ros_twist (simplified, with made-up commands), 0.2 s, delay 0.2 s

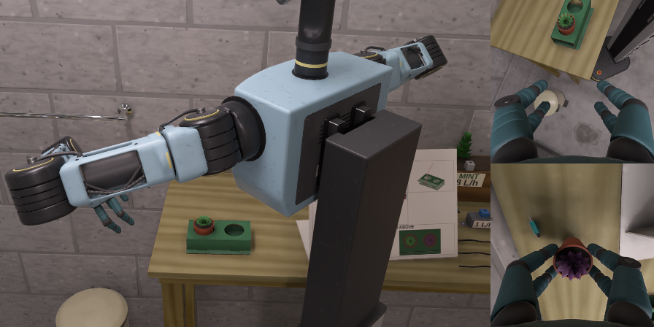R 266 -390 84, 0 0 -100, -65 76 0, 40, tips 19 -27 131, 19 29 131, -19 30 131, -19 -29 131. L 413 223 172, -11 -48 -87, -90 42 -11, 70, tips 19 43 131, 19 -43 131, -19 -43 131, -19 43 131. Base. Camera -484 728 927, 59 -62 -52, -71 -71 4

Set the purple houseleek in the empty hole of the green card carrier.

right_twist: {linear: {x: 0.134, y: 0.176, z: 0.046}, angular: {x: 0.00, y: 0.00, z: 0.05}}
right_gripper: {position: 0.025}
right_thumb: {thumb_x: 0.000, thumb_y: 0.000, thumb_z: 0.000}
right_index: {index_x: 0.000, index_y: 0.000, index_z: 0.000}
right_middle: {middle_x: 0.000, middle_y: 0.000, middle_z: 0.000}
right_ring: {ring_x: 0.000, ring_y: 0.000, ring_z: 0.000}
left_twist: {linear: {x: 0.002, y: 0.000, z: -0.001}, angular: {x: 0.00, y: 0.00, z: 0.00}}
left_gripper: {position: 0.070}
left_thumb: {thumb_x: 0.000, thumb_y: 0.000, thumb_z: 0.000}
left_index: {index_x: 0.000, index_y: 0.000, index_z: 0.000}
left_middle: {middle_x: 0.000, middle_y: 0.000, middle_z: 0.000}
left_ring: {ring_x: 0.000, ring_y: 0.000, ring_z: 0.000}
cmd_vel: {linear: {x: 0.000, y: 0.000}, angular: {z: 0.00}}
